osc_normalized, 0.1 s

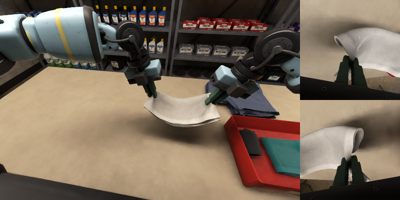R 493 -159 1037, 2 32 -95, -5 -95 -32, 9. L 502 49 1037, -2 -32 -95, -6 -95 32, 7. Base. Head 8 46. Camera 183 12 1338, 69 10 -72, 15 -99 0

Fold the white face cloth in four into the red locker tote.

[0.000, 0.000, 0.000, 0.000, 0.000, 0.000, 0.92, 0.000, 0.000, 0.000, 0.000, 0.000, 0.000, 0.87, -0.016, -0.112, -0.001, 0.000, 0.000]
